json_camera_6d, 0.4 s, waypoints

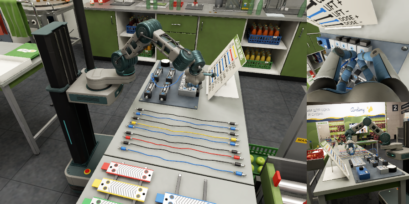R 232 -105 1229, 14 33 93, -83 56 -7, 10, tips 0 -19 157, 12 0 153, 0 10 154, -19 0 156. Base. Camera 1584, -1 -81 -59
{"arm": {"position": [0.232, -0.105, 1.229], "rotation": [0.542, 0.761, -0.355, -0.828, 0.555, -0.074], "gripper": 0.010, "thumb": [0.000, -0.019, 0.157], "index": [0.012, 0.000, 0.153], "middle": [0.000, 0.010, 0.154], "ring": [-0.019, 0.000, 0.156]}, "base": [0.000, 0.000, 0.000]}

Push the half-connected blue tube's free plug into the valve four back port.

{"arm": {"position": [0.234, -0.091, 1.239], "rotation": [0.544, 0.757, -0.362, -0.826, 0.559, -0.072], "gripper": 0.000, "thumb": [0.000, -0.011, 0.153], "index": [0.009, 0.000, 0.152], "middle": [0.000, 0.008, 0.152], "ring": [-0.008, 0.000, 0.152]}, "base": [0.000, 0.000, 0.000]}
